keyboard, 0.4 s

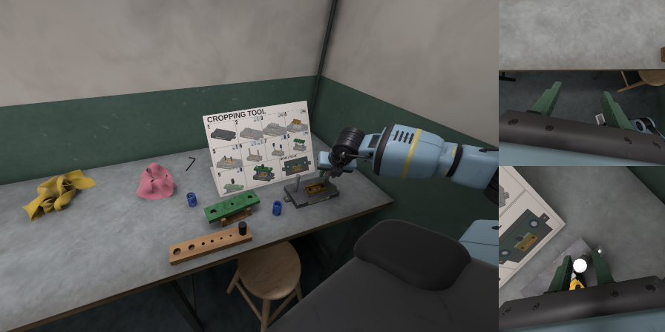R 294 477 539, 8 91 41, 98 -1 -18, 33. L -469 401 44, -5 89 46, 99 0 10, 68. Base. Head -32 39. Camera 547, 0 63 78, 100 0 0

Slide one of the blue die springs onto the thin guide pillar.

R> a5 r47 s1 z17
